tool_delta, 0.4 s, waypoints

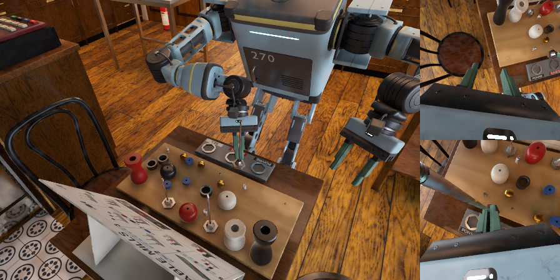R 63 572 567, 0 82 -57, -100 -1 -1, 4. L 302 482 407, -40 88 -26, -53 1 85, 50. Base. Camera 1430, -3 66 75, 100 5 0

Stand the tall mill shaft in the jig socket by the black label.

R473435509513500481496 L500500500 B500500500
